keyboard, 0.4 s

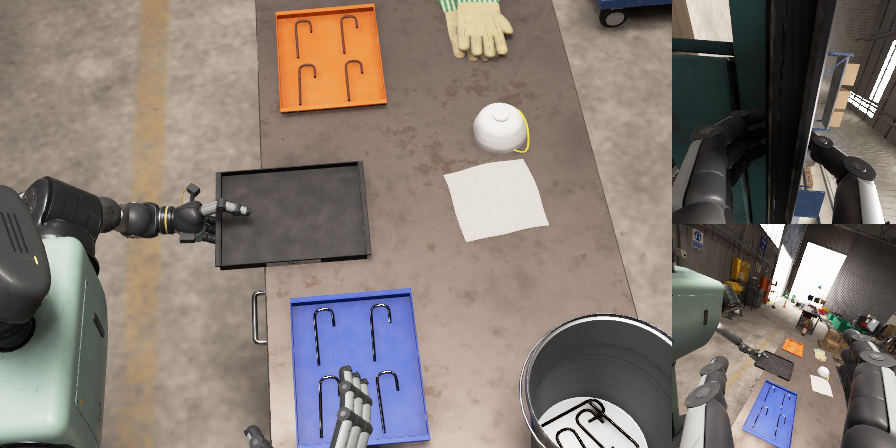R -99 1162 509, -27 7 96, 87 -40 27, 126, tips 0 -75 145, 23 74 147, 0 74 147, -23 74 147. L -282 1730 1190, 100 3 -1, 3 -100 0, 40, tips 0 30 145, 23 -28 146, 0 -28 146, -23 -28 146. Camera 1738, -4 83 56, 100 5 0

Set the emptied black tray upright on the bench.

L> a42 r7 s1 q1 j11
